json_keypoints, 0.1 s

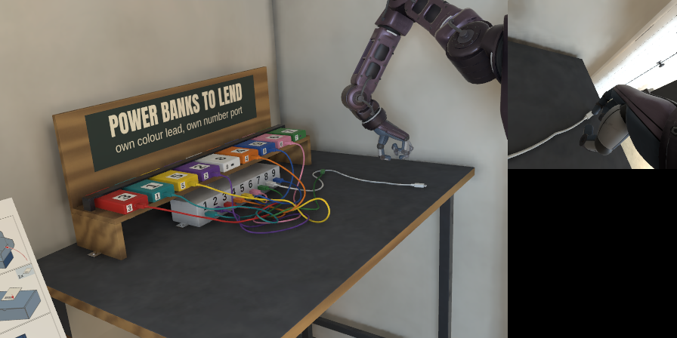R -5 -462 907, 0 1 -100, -85 53 0, 10, tips 14 23 91, 14 56 92, 5 36 62, -8 34 56, -18 33 50. Base. Camera 978 532 1322, -47 -83 -29, -85 51 -9
{"arm": {"points": [-5.7, -462.5, 1027.4, 7.6, -469.9, 907.4, -18.2, -453.9, 907.4], "thumb": [14.2, 23.0, 90.7], "index": [14.4, 55.5, 91.7], "middle": [5.2, 36.3, 62.2], "ring": [-8.2, 33.8, 55.6], "little": [-17.6, 32.7, 49.6]}, "base": [0.0, 0.0, 0.000]}

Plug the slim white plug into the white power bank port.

{"arm": {"points": [-7.6, -460.2, 1026.9, 4.5, -469.5, 906.9, -18.7, -449.5, 906.9], "thumb": [14.3, 22.9, 90.7], "index": [14.7, 55.3, 91.8], "middle": [5.2, 36.4, 62.3], "ring": [-8.2, 33.8, 55.8], "little": [-18.1, 32.7, 50.3]}, "base": [0.2, 0.0, 0.000]}
